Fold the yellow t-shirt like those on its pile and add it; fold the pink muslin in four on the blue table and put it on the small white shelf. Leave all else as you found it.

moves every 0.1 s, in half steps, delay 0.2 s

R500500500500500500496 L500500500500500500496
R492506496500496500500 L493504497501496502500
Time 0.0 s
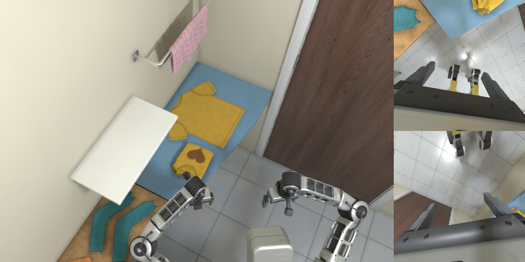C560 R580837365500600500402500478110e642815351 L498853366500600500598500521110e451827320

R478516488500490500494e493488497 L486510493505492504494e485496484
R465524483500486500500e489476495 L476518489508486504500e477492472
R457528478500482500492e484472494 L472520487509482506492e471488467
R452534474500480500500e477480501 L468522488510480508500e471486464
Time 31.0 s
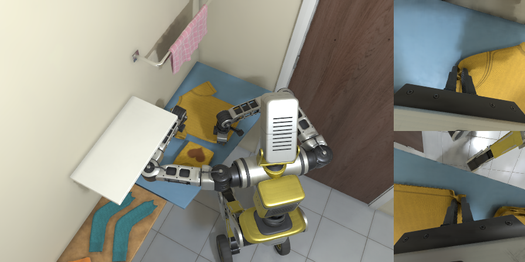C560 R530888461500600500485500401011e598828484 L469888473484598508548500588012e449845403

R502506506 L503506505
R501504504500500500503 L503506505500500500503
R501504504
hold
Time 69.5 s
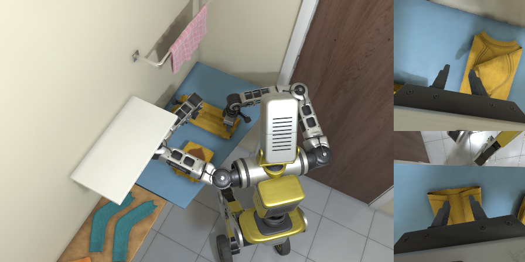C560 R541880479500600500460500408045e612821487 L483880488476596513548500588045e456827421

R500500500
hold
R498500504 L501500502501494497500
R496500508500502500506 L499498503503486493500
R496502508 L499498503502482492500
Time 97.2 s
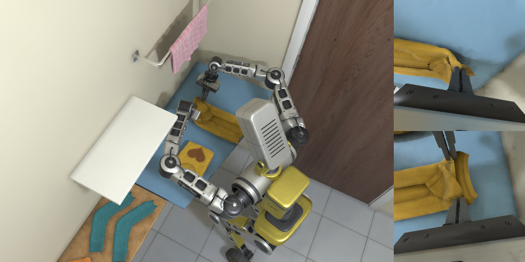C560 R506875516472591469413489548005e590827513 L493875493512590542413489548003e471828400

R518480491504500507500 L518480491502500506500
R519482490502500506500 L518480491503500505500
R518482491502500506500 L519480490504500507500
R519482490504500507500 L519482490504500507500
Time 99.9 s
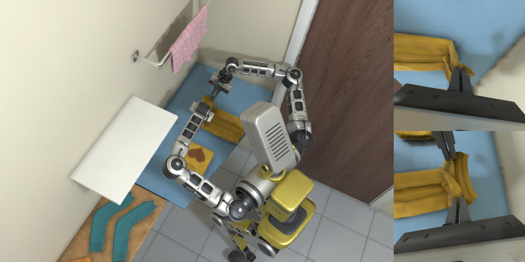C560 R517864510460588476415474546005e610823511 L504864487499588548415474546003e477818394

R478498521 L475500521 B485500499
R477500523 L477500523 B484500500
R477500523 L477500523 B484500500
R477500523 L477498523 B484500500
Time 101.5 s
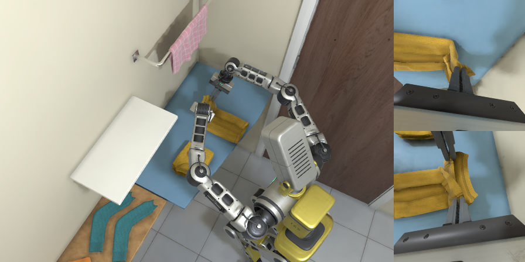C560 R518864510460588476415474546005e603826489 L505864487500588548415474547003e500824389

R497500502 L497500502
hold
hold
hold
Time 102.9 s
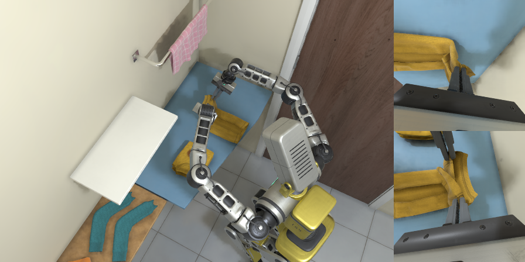C560 R520862509456587478417469546005e608825489 L507862486495586551417468546003e501823387

R502496496
R502498499501500502500
hold
hold
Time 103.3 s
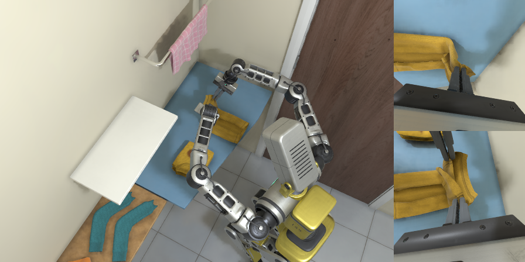C560 R521861508453586480418466545005e612825490 L508861485493585552418466545003e501821386

hold
B499500500
B490500497
B476500494
R503496498 B462500490
B458500489
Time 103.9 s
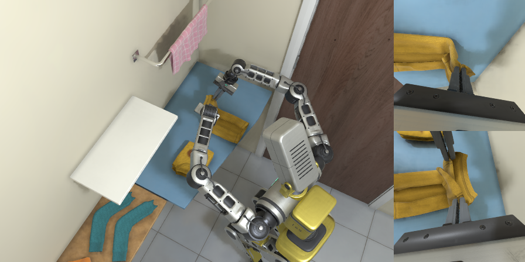C560 R522861508453586479418466545005e613825489 L509861485494586551418466546003e502821385

B464501491
B480501495
hold
hold
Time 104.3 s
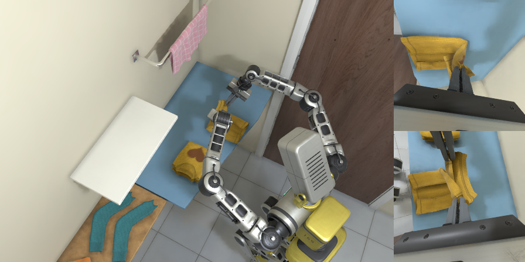C560 R538861498452586481419465548005e628825478 L525861476495585552419466548003e513821377

hold
hold
hold
hold
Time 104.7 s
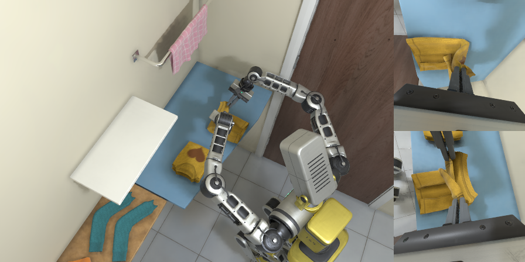C560 R539861498452586481419466548005e629825477 L525861475495585552419466548003e514821376

R503502498501500502500 L505502497501500502500
R508504495502498503500 L508504495503500505500
R514506496503498505500 L513506494504498507500
R514506496504498507500 L514506493504498507500
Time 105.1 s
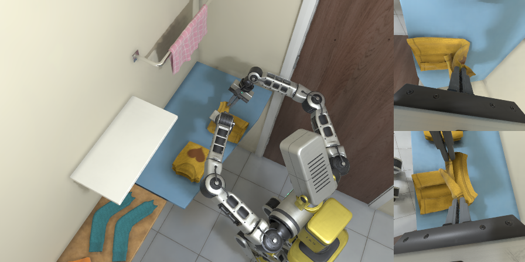C560 R539861497452586481419465548005e630825477 L526861475495585552419466548003e514821376

R514508496504498509500 L516508492504498507500
R514510493504498509500 L516508492504498507500
R516512492505498508500 L516510492504498509500
R516514492505498508500 L516512492505498511500
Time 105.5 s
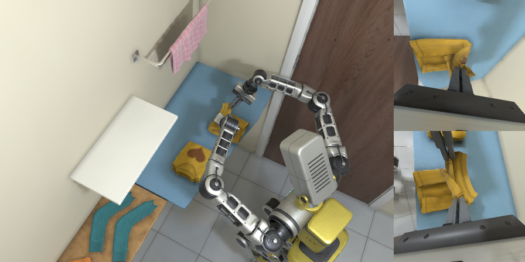C560 R542863496447583483421459545005e637826479 L529863473489583555421460545003e513820374

R516514492504498509500 L518514491505498511500
R516516492504498509500 L518514491507498510500
R515516490507498510500 L518516491507498510500
R515518490507500510500 L517518489507500510500
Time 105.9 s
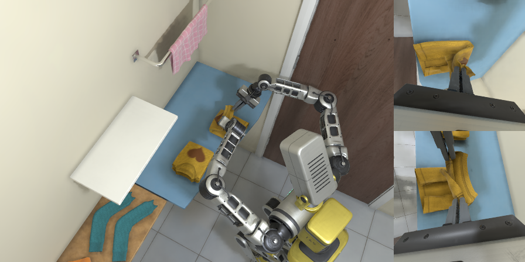C560 R546866494442580485423452542005e645828480 L533866471482580558423452543003e514818374

R518520491505500511500 L517520489505500511500
R516522492505500511500 L515522490505500511500
R514522493505500511500 L514522493505500511500
R513522494507500510500 L513522494505500511500
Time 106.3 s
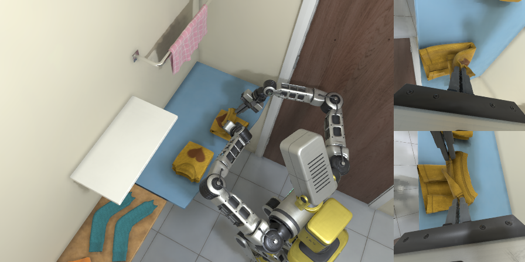C560 R549870492436576488427444540005e653831480 L536870469476575561427444540003e514817373

R513522494507500510500 L513522494505500511500
R510520493504500509500 L510522493507500510500
R509520496504500509500 L508522495505500508500
R508520497505500508500 L508520497505500508500
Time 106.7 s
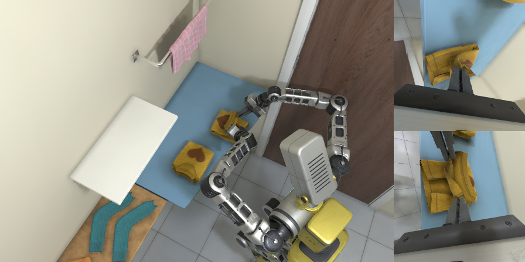C560 R552874491430571492432437537005e660835480 L539874468470571564432437538003e515817375

R507520496505500508500 L508518497504500509500e509500511
R507518496503500508500 L507516496503500508500e508498509
R505514497502500506500 L505514497504500507500e504504507
R503512498503500505500 L503514498503500505500e504506507
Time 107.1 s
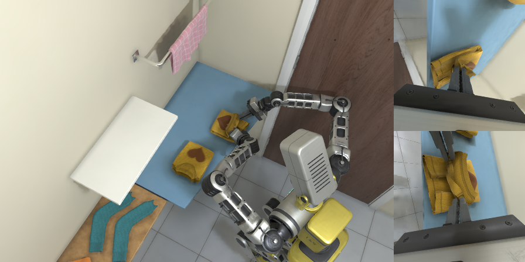C560 R553879490426567494436432535005e664837479 L541878467466566567436432535003e516818377

R502508499
L500502500
hold
hold
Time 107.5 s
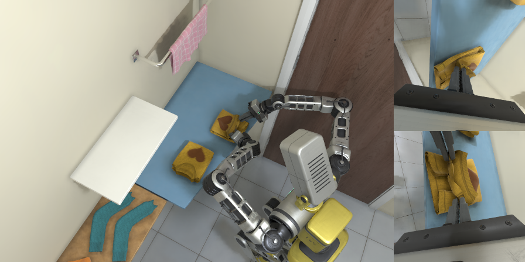C560 R554881490424565495438429534005e666839479 L541881467464564568438429534003e517819378

hold
R493492504500500500511 L492492503500500500514
R488486508500500500522 L487486506500500500523
R486484507 L486484507
R489488505500500500511 L490488507501500502511
R492490505 L492490505
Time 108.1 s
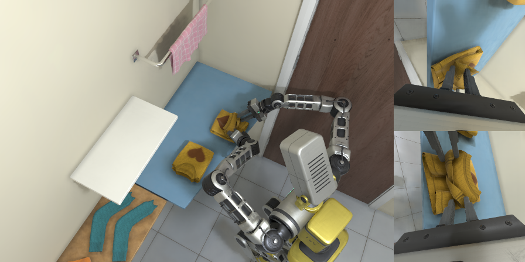C560 R553879490424565495438429534027e665839479 L540879467464564568438430534026e517818378

R493492504500500500511 L493492504500500500512
R493492504 L492492503
R493492504500500500511 L492492503500500500511
R495494503 L495494503
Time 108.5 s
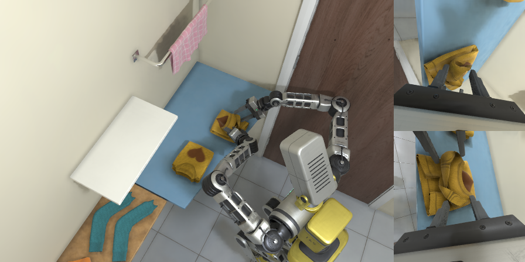C560 R551877491424565495438429534049e663838479 L538877468464564568438429534049e517818377

hold
hold
hold
hold
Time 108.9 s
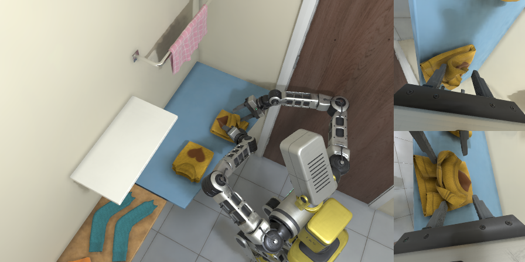C560 R550876492424565495438429534060e662838480 L537876469464564568438429534060e516817376

hold
hold
hold
hold
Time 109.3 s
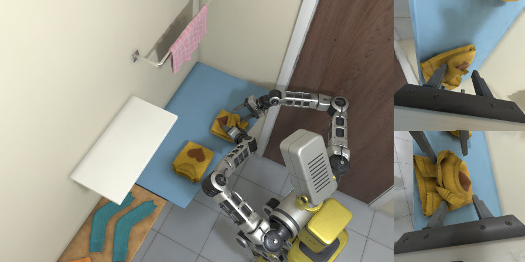C560 R550876492424565495438429534060e662838480 L537876469464564568438429534060e516817376

hold
hold
hold
R496498501496500493506 L496498505497500492506
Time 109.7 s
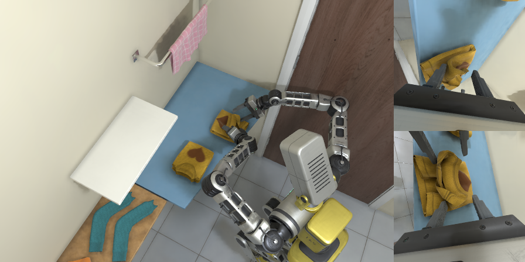C560 R550876492424565495438429534060e662838480 L537876469464564568438429534060e516817376

R491498501488498486512 L494498509495502482512
R487498502485496484500e460484505 L493498507495504477500
R489500502485496484506 L496498508493504478506
R491498501486496483500 L496498508494504480500
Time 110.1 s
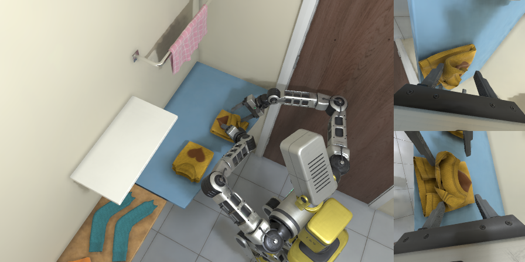C560 R549876492427568492434434536072e659837480 L536876470468567567434434535072e515818376

R493500500486496483507 L496500508494504480507
R493500500486498483500 L494502506494502480500
R496500501486498483500 L496500505493502478500
R496502501487498484500 L497502502493502478500
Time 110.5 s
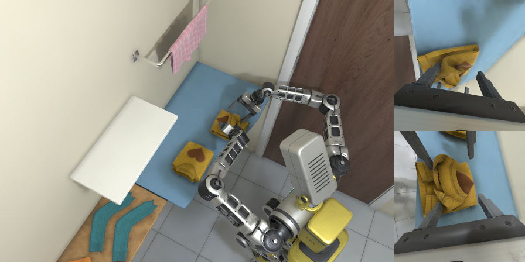C560 R547876492435574483427445540085e651834481 L535875471480574565427445540085e512820374

R496504501489498483500 L498504501492502481500
R498506501491500482500 L498506501492502484500
R498506501491500482500 L497506502491500482500
R498508501491500482500 L497508502491500482500
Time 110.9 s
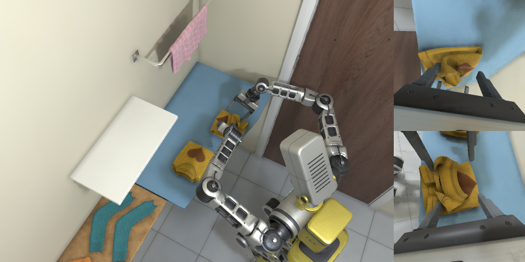C560 R546876492447580474419461544085e642833481 L535876472494580560419461544085e510824373

R498510501491500482500 L498508501491500482500
R498510501491500482500 L500508500491500482500
R500508500492500484500 L500508500489500483500
R500508500492500484500 L502508499490500485500
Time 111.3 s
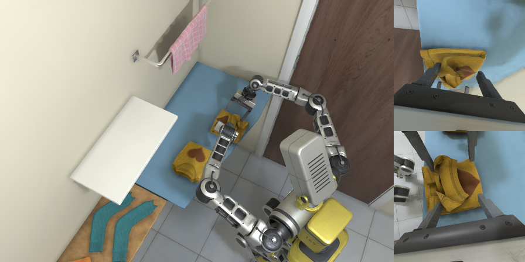C560 R545877493458585468415475546085e634833479 L534877472505584555415475546085e510828374

R503506501493500486500 L503504498493500486500
R505502497493500490500 L505502497496500491500
R508500495 L509502496498500497500
R513500491499500498500 L514502493499500498500
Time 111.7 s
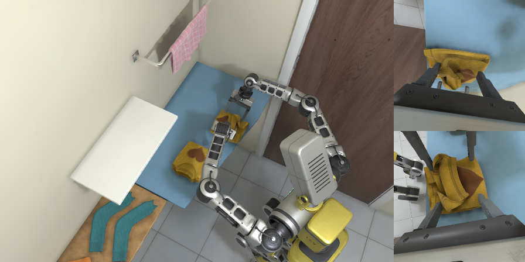C560 R545879493467587463413487547085e626833478 L534879472514586549413487548085e510831375

R518500491 L518502491499500498500
R521500489501500497500 L518500488
R523502487 L523500487499500498500
R525502486499500498500 L525500486
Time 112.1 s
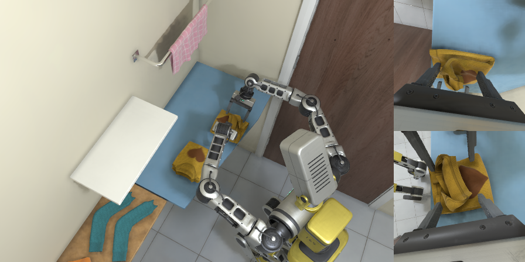C560 R548879491470587461412491547085e628833478 L537879471517586548413491548085e510831375

R526502488 L525500486499500498500
R523500487499500498500 L523500487499500498500
R521500489 L519502490499500498500
R519502490499500498500 L519502490499500498500
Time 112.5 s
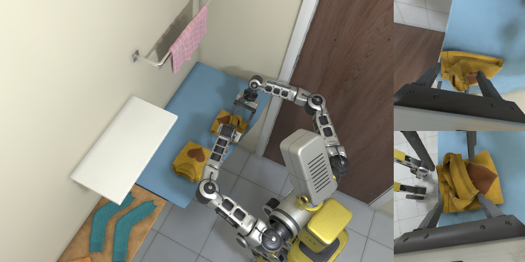C560 R553880488471587461412492548085e635832480 L542879468518586547413492548085e509830374

R518502491 L519502490
R510500493 L512502492
R503500498
hold
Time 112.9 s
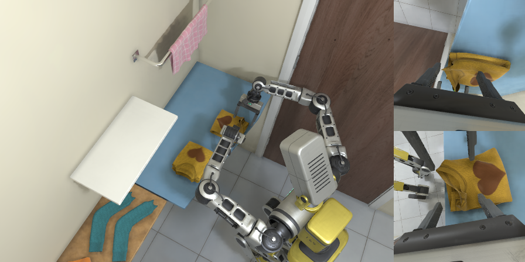C560 R558880486472587461412493548085e640832480 L546880466519586547412493548085e509830373

Le502492499
Re497494499
hold
hold
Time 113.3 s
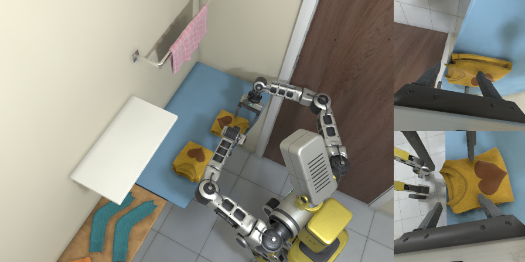C560 R558880486472587460412493548085e640832480 L547880465519586547412493548085e509829373

hold
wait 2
R498494501502500503492 L493494504501500502490
R495488503504500507480 L487490509502500503475
R492486505505500511500 L482486512503500505500
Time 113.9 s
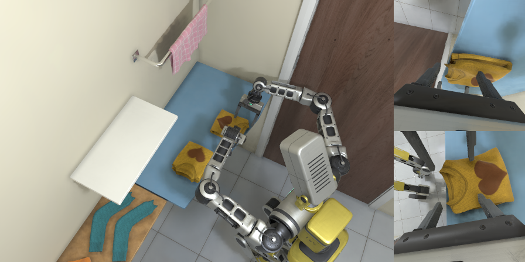C560 R558880486472587460412493548085e640831480 L547880465519586547412493548085e509829373

R487486506506500513486 L479486511503500508483
R482488509506500513500 L474488515504500509500
R477488513507500514484 L472490516507500510481
R473494513508500516500 L470494517505500508500
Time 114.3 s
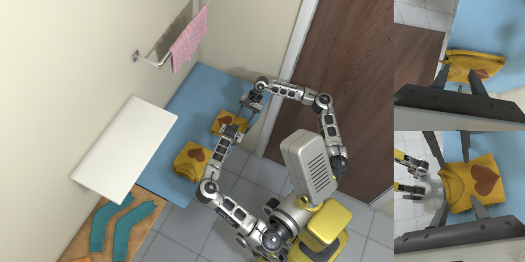C560 R557878487467587463413487548052e642831480 L544878467516586548413490548046e510827373

R471496514510500515486 L470494517505500508489
R469498515510500515500 L472498516504500507500
R467498515507500514489 L474502515503500505494
R467504515504500509500 L475508514
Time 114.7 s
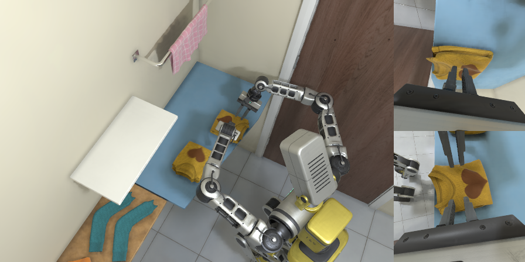C560 R551875490457584469415473546021e642832480 L537876471510585552414482547013e510827374

R469508515502500503491 L478510514500500500495
R471512514 L482510512
R474514512 L487510509
R484518505 L492516505
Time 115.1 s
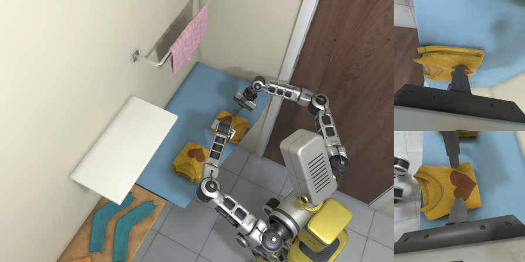C560 R544876493451582472417466545000e637833480 L532877474508585553414479547000e511829375

R494522502 L497522502
R500522500 L500522500
R501518502 L502518499
R501512502 L499514498
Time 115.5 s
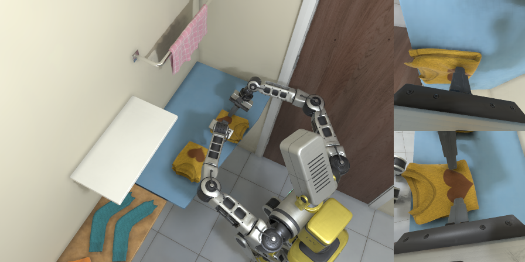C560 R540880494451582472417466545000e633835480 L530880475509585553414479547000e511831376

R500510500 L499510498
R500506500
L500502500
hold
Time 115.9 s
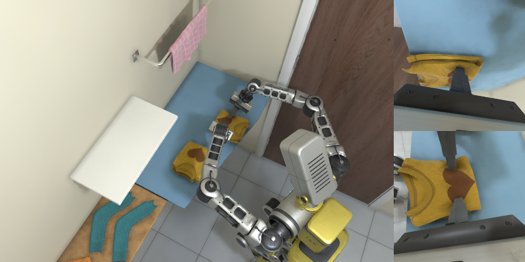C560 R540883494451582472417466545000e633837480 L530883475509585553414479547000e510833376

hold
R500504500 L500504500
R500508500 L500506500
R501506497500502500500 L501506497
